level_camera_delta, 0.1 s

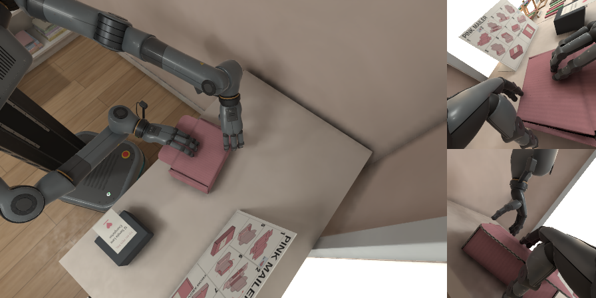R -129 815 349, 57 80 -20, 75 -60 -27, 96, tips 17 -12 122, 29 101 125, 6 104 125, -18 103 121. L 19 789 381, -2 100 9, -21 -9 97, 83, tips 17 3 124, 28 -98 125, 6 -96 125, -17 -96 121. Base. Camera 878, 1 92 38, 100 -1 0

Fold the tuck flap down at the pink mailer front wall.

R512492493501500501491t500511503i500496501m500498501r501494500 L498510499503500501502t500499500i500497499m500500500r500500500 B500500500
